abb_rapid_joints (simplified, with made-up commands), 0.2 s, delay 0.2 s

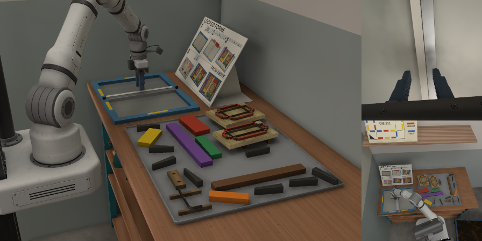R joints -47 39 92 0 49 48, 461 427 46, 0 0 -100, -3 -100 0, 37. Torso joints 447. Base. Camera -35 -1199 692, 35 83 -43, 92 -39 -1
MoveAbsJ [-46.7,39.0,92.1,0.3,48.9,48.2], v10, fine, tool0;
g_MoveTo 37.2;
Set_torso [446.9];
Set_base [0.0,0.0,0.0];

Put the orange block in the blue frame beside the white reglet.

MoveAbsJ [-41.5,30.2,101.3,0.4,48.8,46.5], v300, fine, tool0;
